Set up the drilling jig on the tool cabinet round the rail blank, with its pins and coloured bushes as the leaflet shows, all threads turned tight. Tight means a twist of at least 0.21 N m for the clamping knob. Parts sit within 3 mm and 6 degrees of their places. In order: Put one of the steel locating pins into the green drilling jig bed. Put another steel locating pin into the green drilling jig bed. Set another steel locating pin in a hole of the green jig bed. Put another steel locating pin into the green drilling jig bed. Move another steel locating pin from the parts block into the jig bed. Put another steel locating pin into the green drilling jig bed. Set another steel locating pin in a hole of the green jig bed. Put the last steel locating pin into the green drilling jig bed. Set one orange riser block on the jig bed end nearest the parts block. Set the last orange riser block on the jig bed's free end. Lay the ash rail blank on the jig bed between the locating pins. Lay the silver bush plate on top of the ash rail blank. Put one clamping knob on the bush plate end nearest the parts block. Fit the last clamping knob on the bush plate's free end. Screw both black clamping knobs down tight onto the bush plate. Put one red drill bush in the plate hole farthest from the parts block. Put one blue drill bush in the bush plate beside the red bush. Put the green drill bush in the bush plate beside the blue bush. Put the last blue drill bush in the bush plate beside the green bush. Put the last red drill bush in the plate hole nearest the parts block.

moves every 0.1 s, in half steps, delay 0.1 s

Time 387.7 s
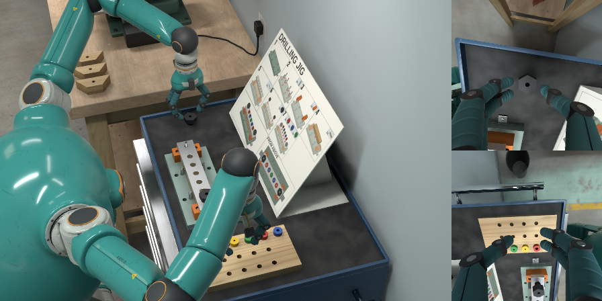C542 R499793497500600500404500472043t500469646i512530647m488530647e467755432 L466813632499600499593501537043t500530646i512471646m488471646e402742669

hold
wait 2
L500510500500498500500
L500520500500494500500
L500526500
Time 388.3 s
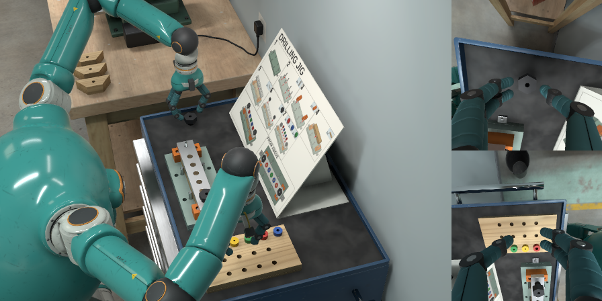C542 R499793497500600500404500472043t500469646i512530647m488530647e467755432 L466814632500600500593501537043t500530646i512471646m488471646e402742669

L502522501e505500497
L502512501
L500504500
hold
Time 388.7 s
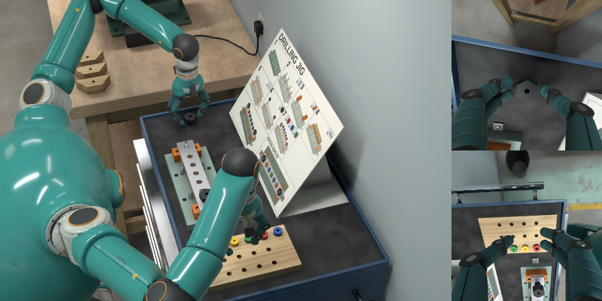C542 R499793497500600500404500472043t500469646i512530647m488530647e467756432 L466819632499600500592501539043t500530646i512471646m488471646e403743669

L500500500t500495500i500505500m500505500
hold
Lt500495500
Lt500495500i500504500m500505500
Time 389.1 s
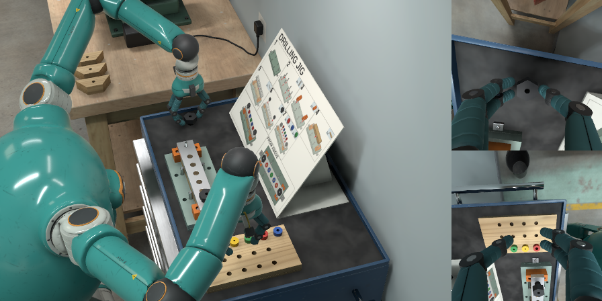C542 R499793497500600500404500472043t500469646i512530647m488530647e467755432 L466819632499600499592501539035t500526646i512475646m488475646e403743669

Lt500495500i500504500m500505500
Lt500499500i500504500
Lt500496498i500502499m500502499
Lt500489496i500506498m500506498
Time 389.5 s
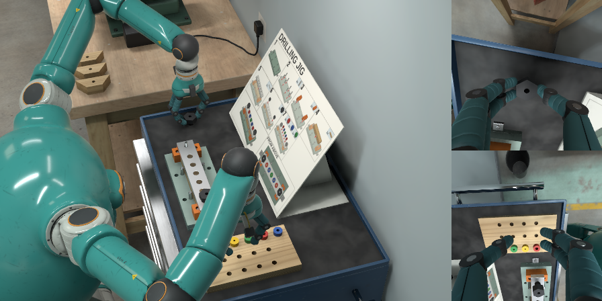C542 R499793497500600500404500472043t500469646i512530647m488530647e467755432 L466819632499600500592501539030t500524646i512477647m488477647e403743669

Lt500483494i500510497m500510497
Lt500483494i500512496m500512496
Li500513496m500513496
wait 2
L501484498500494500500
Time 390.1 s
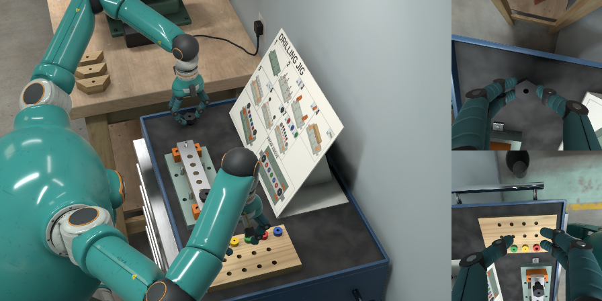C542 R499793497500600500404500472043t500469646i512530647m488530647e467755432 L466819632499600500592501539028t500522645i512477646m488477646e403743669

L500468492500484500500
L500458469500466500500
L498456446500448500500
L497456431500438500500
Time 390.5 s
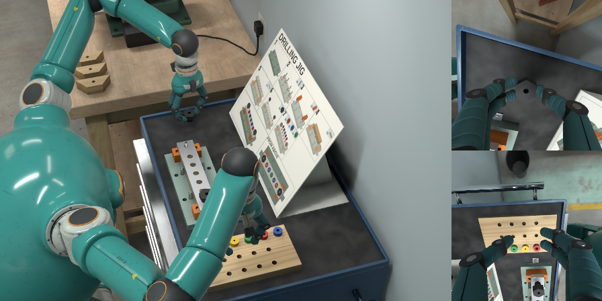C542 R499793497500600500404500472043t500469646i512530647m488530647e467755432 L466813629500600499586501551028t500522645i512477646m488477646e403740668

L498460427500436500500e522458462
L498464427500436500500e524456457
L498464427500436500500e522456454
L497466425500436500500e521460452
